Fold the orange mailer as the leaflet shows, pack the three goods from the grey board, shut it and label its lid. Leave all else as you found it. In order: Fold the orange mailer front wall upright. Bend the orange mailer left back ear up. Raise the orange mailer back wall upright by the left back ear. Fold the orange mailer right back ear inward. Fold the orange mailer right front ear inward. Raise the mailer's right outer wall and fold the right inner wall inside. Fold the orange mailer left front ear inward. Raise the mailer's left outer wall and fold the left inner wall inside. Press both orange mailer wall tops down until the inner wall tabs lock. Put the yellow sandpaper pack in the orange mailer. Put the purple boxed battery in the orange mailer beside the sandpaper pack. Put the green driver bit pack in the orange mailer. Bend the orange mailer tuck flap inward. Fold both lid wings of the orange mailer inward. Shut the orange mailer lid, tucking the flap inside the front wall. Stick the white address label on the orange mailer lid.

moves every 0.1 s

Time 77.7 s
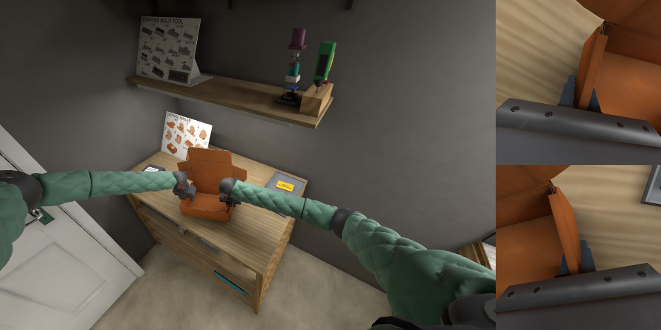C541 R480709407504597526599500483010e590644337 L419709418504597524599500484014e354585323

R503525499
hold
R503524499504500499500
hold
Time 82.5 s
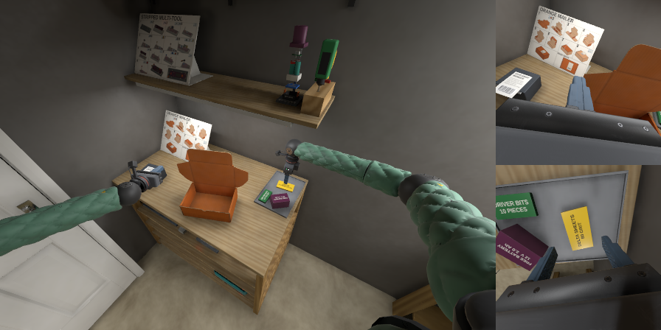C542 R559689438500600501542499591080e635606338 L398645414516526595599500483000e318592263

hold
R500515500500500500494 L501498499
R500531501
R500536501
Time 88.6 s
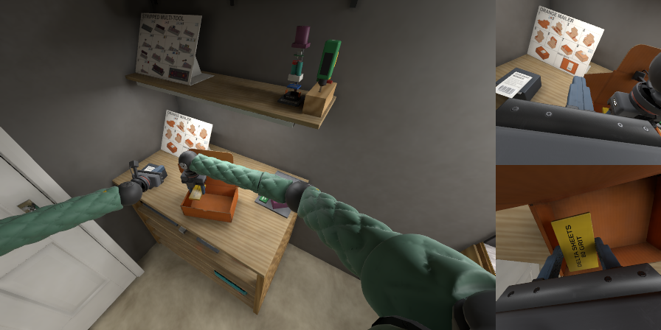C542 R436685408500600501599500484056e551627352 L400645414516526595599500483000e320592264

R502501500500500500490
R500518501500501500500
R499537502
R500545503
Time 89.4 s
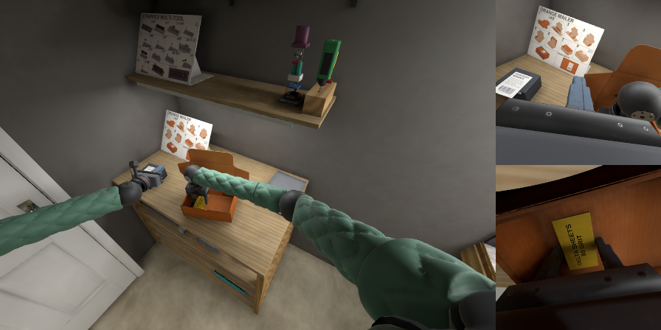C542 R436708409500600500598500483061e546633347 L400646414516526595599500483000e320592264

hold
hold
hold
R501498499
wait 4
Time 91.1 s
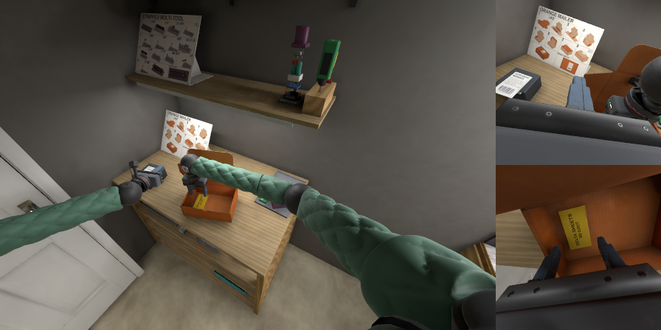C542 R437687408500600500599500483066e551628351 L400645414516526595599500483000e320592264

R543481492500500500500e537501501
R554495491e545505497
R557499490e546505494
R555500491e544504493
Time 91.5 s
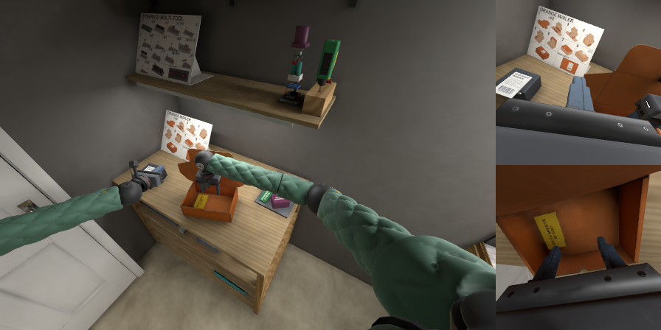C542 R454683405500600501599500483066e573629350 L400645414516526595599500483000e320592264

R556501491e545503491
R554501490e543501490
R554500491e543499489
R554500491e543498488
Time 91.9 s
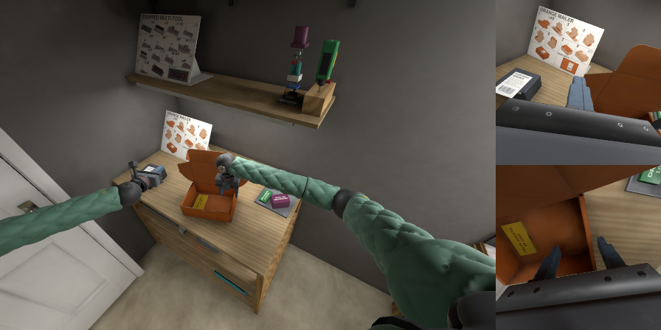C542 R480683401500600500599500483066e595630345 L399646414516526595599500483000e319592264

R555500491500502500500e543498486
R552500492500507500500e539498485
R550501494500512500512
R541499497500516500500
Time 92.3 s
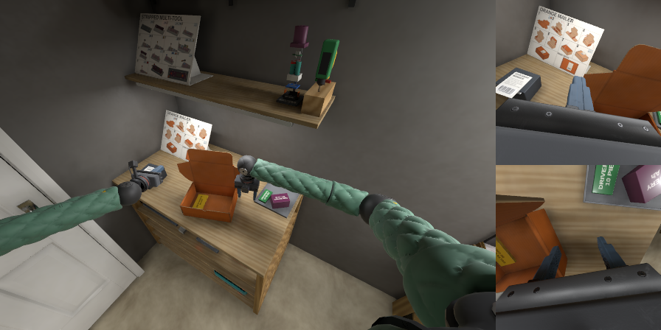C542 R503683398500600501596501473066e615629337 L399645414516526595599500483000e318592264

R532500498500518500500
R526499500501518500500
R524500499501518500500
R525499500501519500500
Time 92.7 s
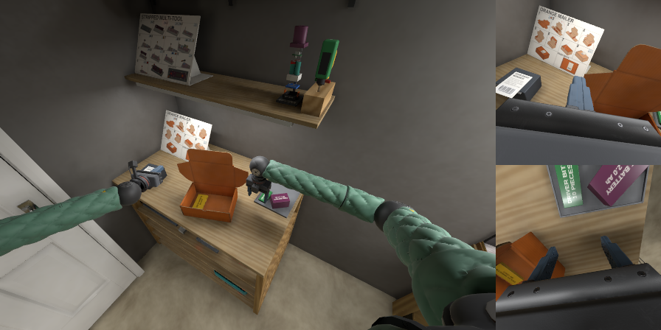C542 R513684398500600502587501451078e624630331 L398645414516526595599500483000e318592264

R524500500500519500500
R525499503501519500500e509500493
R524500503501519500500e508499494
R524500504501519500500
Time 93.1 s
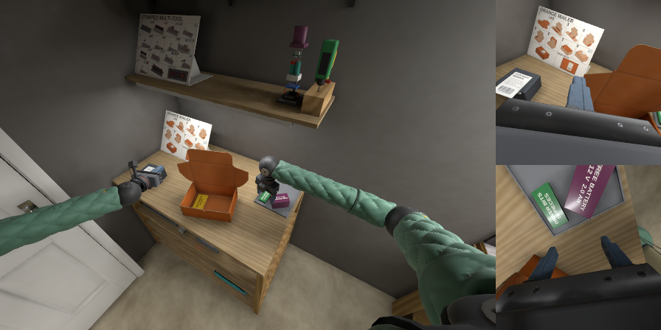C542 R525684399500600503567502425078e630630326 L398645414516526595599500483000e318592264

R523501505501518500500
R523501506501519500500
R523501507501519500500
R523501508501518500500
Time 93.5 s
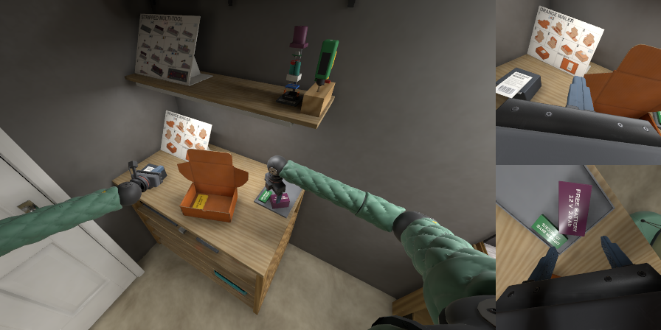C542 R535685402501600504543503410078e634631321 L398646414516526595599500483000e318592264

R523502508501519500500
R522502509501519500500
R521502508501517500500
R514501504501511500500
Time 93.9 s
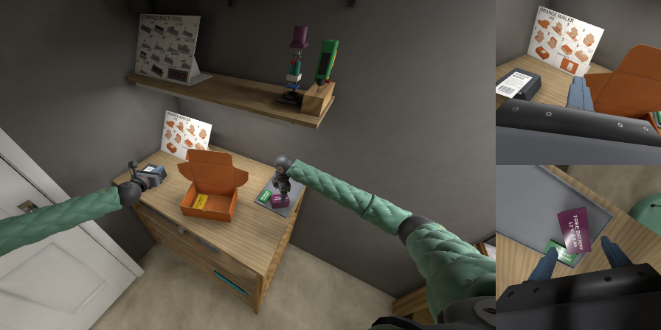C542 R544686406502600504516504401078e636632318 L398646414516526595599500483000e318592264

R505499501
R501498500500500500500
R500498499
R500501499500500500494
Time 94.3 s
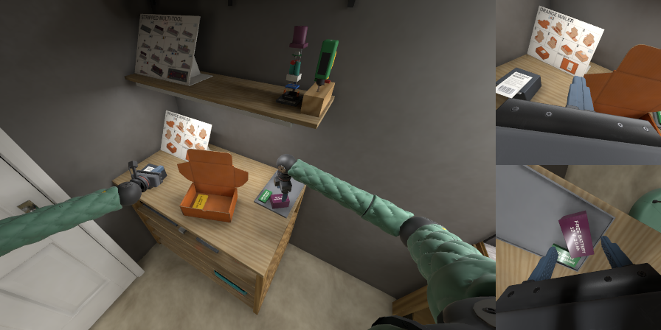C542 R545686406503600505513504401078e637632317 L398646414516526595599500483000e318592264

R500516499500499500500e493504503
R501531499e491508501
R501532499500499500495
R501523500
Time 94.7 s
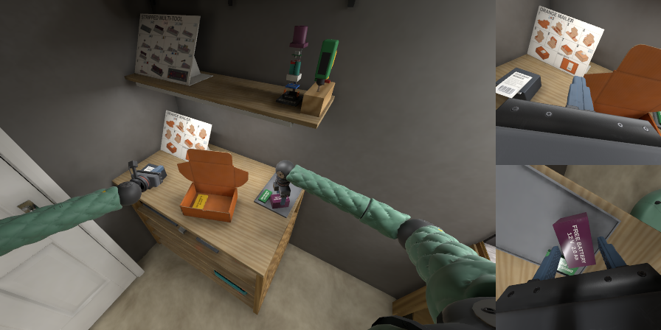C542 R545697407503600504514504401067e635634316 L398645414516526595599500483000e318592264

R502519500
R501518499
R501510499
R501502500
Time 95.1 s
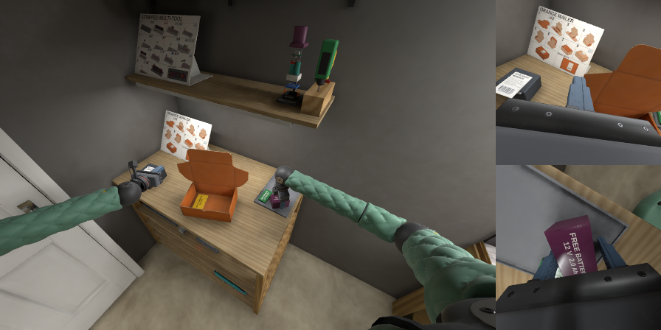C542 R545704407503600504514504401067e634637315 L398645414516526595599500483000e318592264

hold
R501499499500500500494
hold
hold
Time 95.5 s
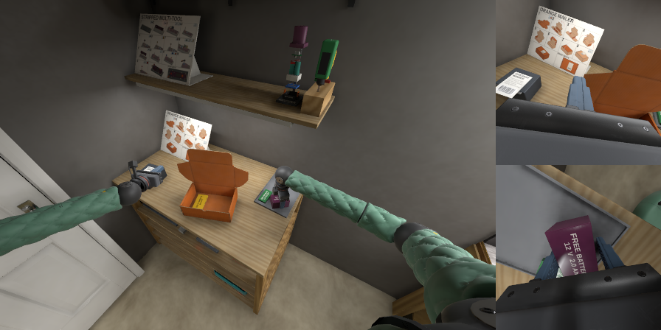C542 R545704407503600504514504401061e634637315 L398645414516526595599500483000e318592264

R501498499500500500494
hold
R501499499501500500494
hold
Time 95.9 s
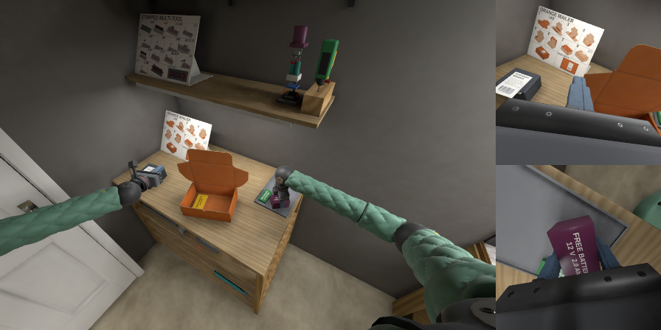C542 R545704407503600504514504401056e634637315 L398645414516526595599500483000e318592264

hold
hold
hold
R501476499500500500500
R499454499500499500500e504486511
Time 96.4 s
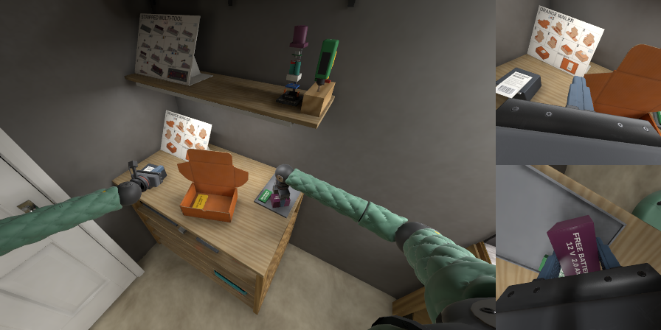C542 R545698407503600505515504401056e634636315 L398645414516526595599500483000e318592264

R495445497500495500500
R490454493500490500500
R485469492500486500500
R482485491500483500500
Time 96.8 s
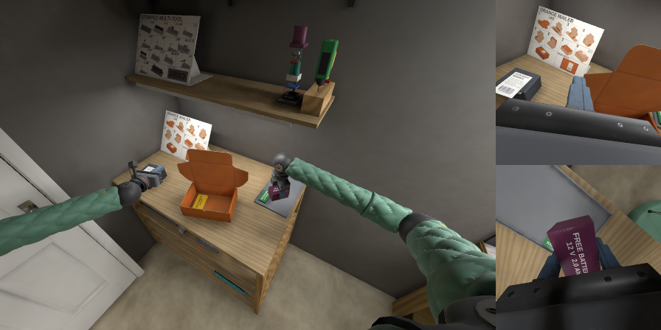C542 R540682404502600505531504405056e636630320 L398645414516526595599500483000e318592264

R480493491500482500500
R479495492500481501500
R480496492499481501500
R481495492500481500500e488497513
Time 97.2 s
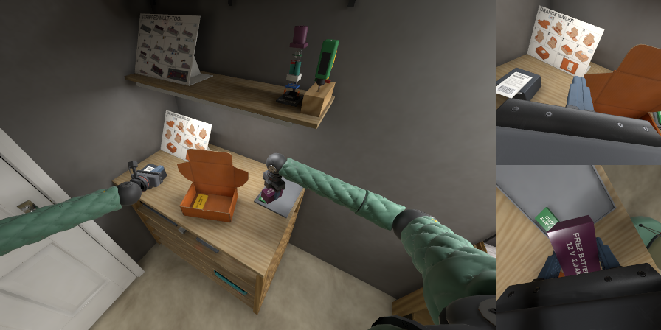C542 R530681401500600505557504418056e633630323 L398646414516526595599500483000e318592264

R480495492500482500500e487496514
R479496493500481500500
R480498494500481500500
R480498495500482501500
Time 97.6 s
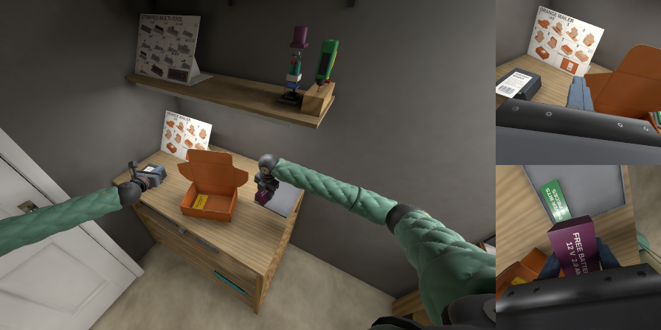C542 R522680399499600505575504434056e630628327 L398646414516526595599500483000e318592264

R479498496500481501500
R479498497500481500500
R478498497500481500500
R477499498500482500500
